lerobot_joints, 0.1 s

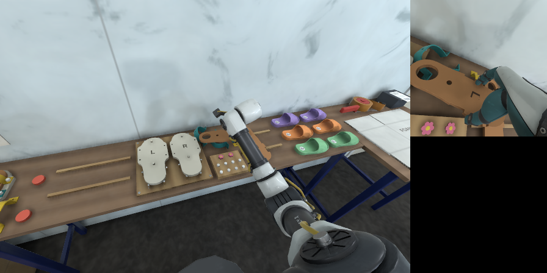R joints 25 32 98 13 -86 31, 531 -455 89, 0 0 -100, 85 -52 0, 75, tips 14 2 126, 23 86 127, 6 98 125, -10 43 56, -22 42 51. Torso joints 300. Base. Head -30 40. Camera 100 -47 614, 62 -38 -69, -49 -87 3
{"j1.pos": 25.3, "j2.pos": 32.2, "j3.pos": 97.6, "j4.pos": 13.4, "j5.pos": -86.4, "j6.pos": 31.4, "grip.pos": 78, "thumb_x.pos": 14.4, "thumb_y.pos": 2.0, "thumb_z.pos": 125.7, "index_x.pos": 23.1, "index_y.pos": 85.7, "index_z.pos": 126.8, "middle_x.pos": 5.9, "middle_y.pos": 97.7, "middle_z.pos": 125.5, "ring_x.pos": -9.8, "ring_y.pos": 43.0, "ring_z.pos": 56.1, "little_x.pos": -22.3, "little_y.pos": 42.2, "little_z.pos": 50.9, "t1.pos": 300.0, "forward.pos": 0.0, "left.pos": 0.0, "turn_left.pos": 0.0, "pan.pos": -29.7, "tilt.pos": 40.0}

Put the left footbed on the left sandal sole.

{"j1.pos": 26.3, "j2.pos": 29.9, "j3.pos": 99.1, "j4.pos": 16.6, "j5.pos": -86.2, "j6.pos": 22.7, "grip.pos": 63, "thumb_x.pos": 14.3, "thumb_y.pos": 22.9, "thumb_z.pos": 125.8, "index_x.pos": 22.8, "index_y.pos": 84.4, "index_z.pos": 126.9, "middle_x.pos": 5.7, "middle_y.pos": 78.3, "middle_z.pos": 123.4, "ring_x.pos": -9.8, "ring_y.pos": 42.9, "ring_z.pos": 56.6, "little_x.pos": -21.9, "little_y.pos": 41.7, "little_z.pos": 51.3, "t1.pos": 300.0, "forward.pos": -0.1, "left.pos": 0.1, "turn_left.pos": 0.0, "pan.pos": -29.5, "tilt.pos": 40.1}
